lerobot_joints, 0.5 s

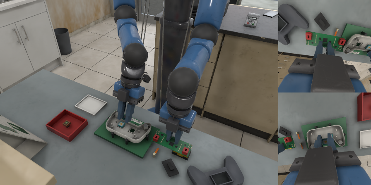R joints -38 21 75 -13 -80 39, 537 82 954, 34 -1 -94, 0 -100 1, 21. L joints 6 15 84 0 -99 -6, 529 265 948, 0 0 -100, 0 -100 0, 17. Torso joints 831. Base. Camera 934 371 1472, -67 -38 -64, -50 87 0
{"right_j1.pos": -38.3, "right_j2.pos": 20.9, "right_j3.pos": 74.6, "right_j4.pos": -12.8, "right_j5.pos": -80.0, "right_j6.pos": 38.8, "right_grip.pos": 22, "left_j1.pos": 6.3, "left_j2.pos": 15.5, "left_j3.pos": 84.0, "left_j4.pos": 0.0, "left_j5.pos": -99.4, "left_j6.pos": -6.1, "left_grip.pos": 18, "t1.pos": 831.4, "forward.pos": 0.0, "left.pos": 0.0, "turn_left.pos": 0.0}

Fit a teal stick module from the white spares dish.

{"right_j1.pos": -40.3, "right_j2.pos": 24.8, "right_j3.pos": 66.1, "right_j4.pos": -13.4, "right_j5.pos": -75.8, "right_j6.pos": 41.8, "right_grip.pos": 0, "left_j1.pos": 6.3, "left_j2.pos": 15.5, "left_j3.pos": 83.9, "left_j4.pos": 0.1, "left_j5.pos": -99.4, "left_j6.pos": -6.2, "left_grip.pos": 0, "t1.pos": 831.4, "forward.pos": -0.1, "left.pos": 0.0, "turn_left.pos": 0.0}
